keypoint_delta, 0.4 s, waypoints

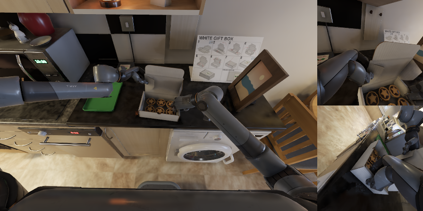R 115 543 389, 0 94 33, -99 -5 12, 3, tips 16 39 122, 25 58 123, 6 58 123, -14 43 56. L -64 422 492, 71 70 -6, -16 8 -98, 0, tips 15 -41 121, 24 -58 124, 6 -57 122, -14 -43 56. Base. Head 1 52. Camera 590, 0 79 61, 100 0 0

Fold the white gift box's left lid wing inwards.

R500513502496501496505502495t505527487i499486495m500488495r500500500 L502502502499501495500500504t500502500i500498500m500498500r500500500 B500500500
